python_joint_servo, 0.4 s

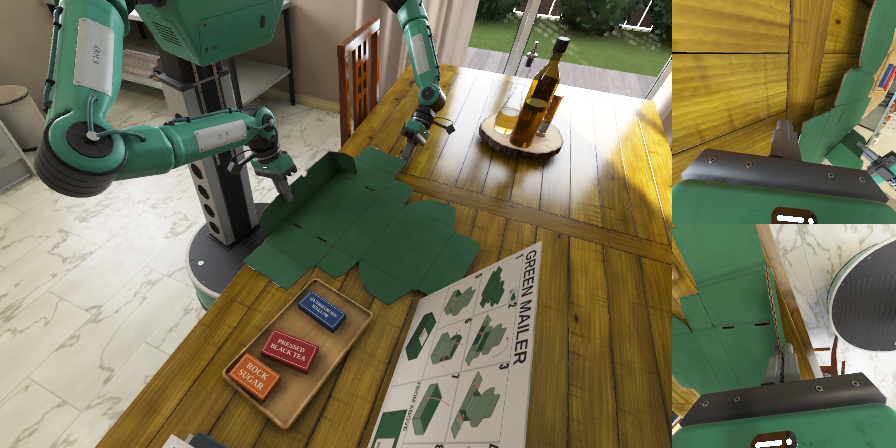R joints 62 39 -112 127 29 -72 11, 378 -115 63, 29 9 -95, -96 -2 -29, 2. L joints 52 59 -92 91 118 -38 6, 502 270 21, 4 -65 -76, 4 -76 65, 0. Torso joints 729. Base. Camera 932 -602 688, -44 55 -70, 77 63 1
right.servo_j([1.087, 0.683, -1.955, 2.220, 0.506, -1.265, 0.200])
right.gripper.move(0.002)
left.servo_j([0.910, 1.034, -1.614, 1.593, 2.057, -0.656, 0.107])
left.gripper.move(0.000)
torso.move(0.729)
base.move(0.000, 0.000, 0.000)

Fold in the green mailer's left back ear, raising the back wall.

right.servo_j([1.085, 0.689, -1.953, 2.219, 0.503, -1.249, 0.198])
right.gripper.move(0.000)
left.servo_j([1.000, 1.061, -1.634, 1.722, 1.945, -0.666, 0.304])
